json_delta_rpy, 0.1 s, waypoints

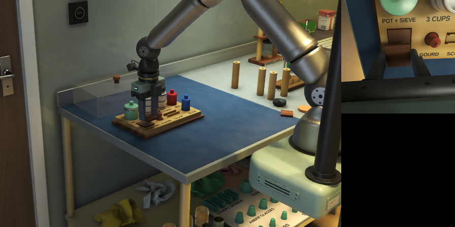R 561 178 67, 0 0 -100, 7 -100 0, 43. Camera -627 1219 738, 66 -64 -39, -68 -73 3

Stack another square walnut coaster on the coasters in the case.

{"arm": {"position": {"x": 16.8, "y": -2.8, "z": -7.0}, "rotation": {"roll": 0.0, "pitch": 0.0, "yaw": -1.6}, "grip": 0.34}}
